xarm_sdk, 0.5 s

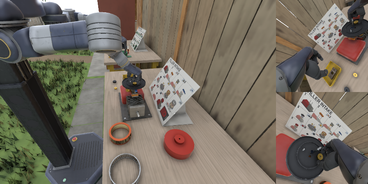R 503 -26 220, 0 0 -100, 100 -10 0, 15, tips 14 25 124, 15 67 125, 7 43 66, -9 40 59, -22 39 54. L 458 310 322, 0 0 -100, -91 41 0, 22, tips 15 -21 124, 16 -72 125, 6 -43 74, -10 -40 66, -21 -40 59. Base. Camera 380 -688 606, 18 81 -56, 98 -20 1
right.set_servo_cartesian([503.2, -25.5, 220.2, -180.0, 0.2, 84.3])
right.set_gripper_position(132)
right.move_thumb(14.1, 25.4, 124.2)
right.move_index(15.4, 67.3, 124.7)
right.move_middle(6.6, 43.4, 66.0)
right.move_ring(-9.3, 40.2, 58.9)
right.move_little(-21.5, 39.5, 53.7)
left.set_servo_cartesian([458.2, 310.3, 322.3, 179.9, 0.0, -114.5])
left.set_gripper_position(194)
left.move_thumb(15.3, -20.9, 124.5)
left.move_index(15.6, -72.5, 125.4)
left.move_middle(6.3, -43.2, 74.3)
left.move_ring(-9.9, -39.7, 66.0)
left.move_little(-21.2, -39.6, 59.3)
base.move(0.0, 0.0, 0.0)

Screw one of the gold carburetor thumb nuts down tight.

right.set_servo_cartesian([501.3, -26.0, 219.6, -179.6, -0.1, 132.3])
right.set_gripper_position(71)
right.move_thumb(15.2, 30.2, 124.2)
right.move_index(15.3, 62.7, 125.6)
right.move_middle(6.6, 43.2, 74.0)
right.move_ring(-10.3, 40.2, 66.5)
right.move_little(-21.6, 39.4, 59.2)
left.set_servo_cartesian([458.5, 311.1, 322.3, 179.9, 0.0, -114.5])
left.set_gripper_position(191)
left.move_thumb(15.4, -20.9, 124.5)
left.move_index(15.5, -72.7, 125.5)
left.move_middle(6.3, -43.2, 74.5)
left.move_ring(-10.0, -39.6, 65.9)
left.move_little(-20.9, -39.6, 59.3)
base.move(-0.1, 0.0, 0.0)
